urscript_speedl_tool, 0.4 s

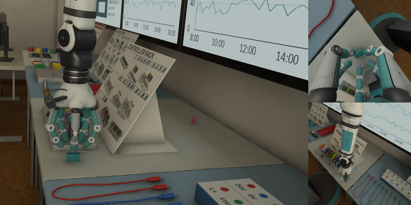R -170 326 865, 0 100 0, -25 0 97, 46, tips 0 -31 146, 29 -9 146, 18 25 146, -18 25 146, -29 -9 147. Base. Camera 1160, 2 24 97, 100 -9 0

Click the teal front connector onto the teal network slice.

speedl(in_tool([0.000, 0.000, 0.008, 0.00, 0.00, -0.02]), a=5)
rq_move(181)
set_thumb([0.000, 0.000, 0.000])
set_index([0.000, 0.000, 0.000])
set_middle([0.000, 0.000, 0.000])
set_ring([0.000, 0.000, 0.000])
set_little([0.000, 0.000, 0.000])
set_base([0.000, 0.000, 0.000])
